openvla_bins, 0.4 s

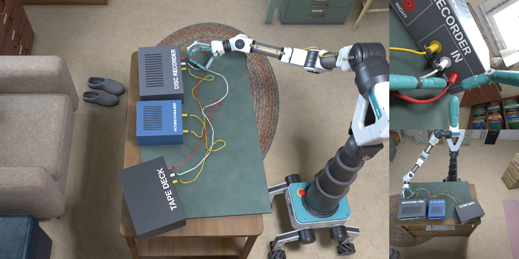R -49 -360 2207, -95 21 23, -22 -98 2, 24, tips 0 -20 168, 15 9 167, -15 9 168. Base. Camera 1785, 2 -50 -86

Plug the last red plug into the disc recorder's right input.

145 115 87 133 168 104 73 128 118 131 138 133 131 119 134 131 128 128 128
